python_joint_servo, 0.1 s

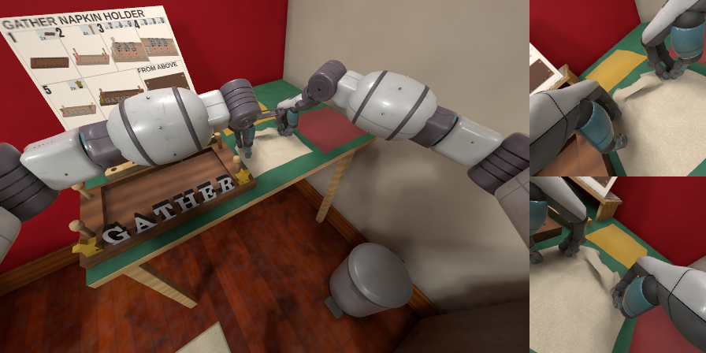R joints 100 52 -62 98 65 -63 17, 841 -243 19, -1 0 -100, 91 42 -1, 0, tips 23 59 149, 30 72 153, 6 54 151. L joints 113 23 -83 102 42 -88 82, 786 -73 21, -1 -1 -100, -100 -8 1, 39, tips 21 -28 153, 30 -88 154, 6 -88 154. Torso joints 272. Base. Camera 256 -18 459, 65 -15 -75, -23 -97 0
right.servo_j([1.737, 0.908, -1.078, 1.705, 1.127, -1.106, 0.303])
right.gripper.move(0.000)
right.move_thumb(0.023, 0.059, 0.149)
right.move_index(0.030, 0.072, 0.153)
right.move_middle(0.006, 0.054, 0.151)
left.servo_j([1.974, 0.400, -1.447, 1.779, 0.737, -1.541, 1.422])
left.gripper.move(0.039)
left.move_thumb(0.021, -0.028, 0.153)
left.move_index(0.030, -0.088, 0.154)
left.move_middle(0.006, -0.088, 0.154)
torso.move(0.272)
base.move(0.000, 0.000, 0.000)

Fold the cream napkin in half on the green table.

right.servo_j([1.740, 0.907, -1.076, 1.706, 1.129, -1.111, 0.303])
right.move_thumb(0.025, 0.073, 0.142)
right.move_index(0.029, 0.059, 0.148)
right.move_middle(0.007, 0.051, 0.149)
left.servo_j([1.973, 0.400, -1.446, 1.777, 0.738, -1.539, 1.421])
left.gripper.move(0.040)
left.move_index(0.030, -0.089, 0.155)
left.move_middle(0.007, -0.090, 0.155)
